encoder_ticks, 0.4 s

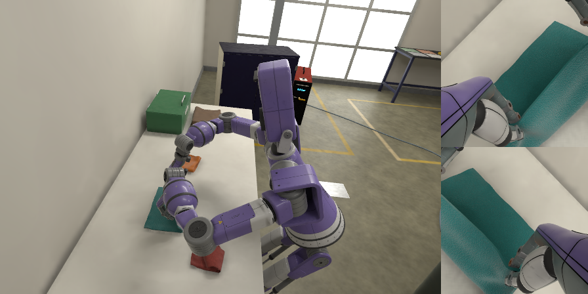R joints 99 49 -81 103 71 -80 42, 481 -180 80, -44 -9 -89, 88 19 -45, 0, tips 16 41 124, 22 53 126, 2 47 126, -12 47 121. L joints 97 26 -78 96 64 -89 56, 480 29 79, -44 10 -89, -87 19 45, 0, tips 15 -41 125, 22 -51 126, 3 -49 126, -13 -46 122. Torso joints 419. Base. Camera 318 872 991, -1 -84 -54, -99 -5 9
3178,2610,1124,3226,2854,1137,2529,0,16,41,124,22,53,126,2,47,126,-12,47,121,3147,2339,1163,3145,2773,1033,2680,0,15,-41,125,22,-51,126,3,-49,126,-13,-46,122,419,0,0,2048

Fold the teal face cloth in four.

3178,2590,1121,3188,2861,1130,2511,0,20,78,104,19,29,114,6,36,119,-12,47,121,3146,2329,1164,3112,2778,1038,2659,0,20,-77,105,18,-27,114,5,-36,119,-13,-47,122,419,0,0,2048
